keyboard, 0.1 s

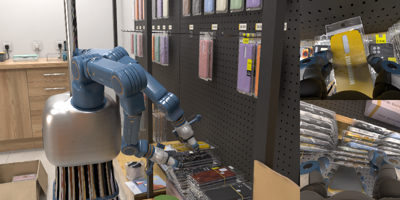R 92 554 1251, 81 50 32, -43 12 90, 73, tips 0 -49 116, 16 45 118, -15 49 118. L 175 487 1286, 48 85 19, 24 9 -97, 71, tips 0 47 116, 15 -45 117, -16 -48 117. Camera 653, 0 22 97, 100 1 0

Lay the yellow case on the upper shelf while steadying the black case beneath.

R> x15 L> a3 r2 w8 x15
